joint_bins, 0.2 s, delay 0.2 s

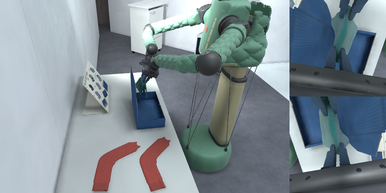R joints 66 33 -86 120 47 -73 -4, 658 54 223, 36 29 -89, 93 0 37, 9. L joints 90 53 -114 126 54 -50 -7, 659 144 226, 36 -30 -88, -93 1 -38, 10. Torso joints 848. Base. Camera 879 1548 1013, -13 -83 -55, -99 15 0

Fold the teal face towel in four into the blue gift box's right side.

128 123 128 123 128 128 128 12 130 131 126 125 132 132 121 13 127 128 128 128
